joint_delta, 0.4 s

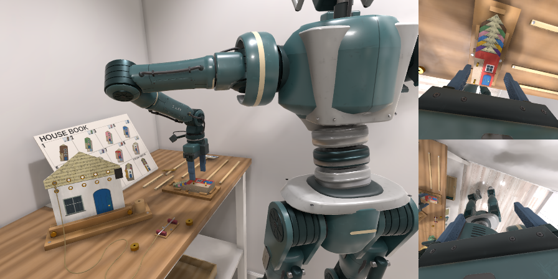R joints -16 142 65 121 -30 88 -112, 251 -131 477, 0 0 -100, 0 -100 0, 110. L joints 67 92 -103 130 -113 64 -76, 259 368 76, -1 0 -100, 87 -50 -1, 74. Torso joints 478. Base. Camera -575 378 438, 96 -7 -27, -9 -99 -5

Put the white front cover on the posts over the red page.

R501500501497501503499500 L601349458398519541541500 T498
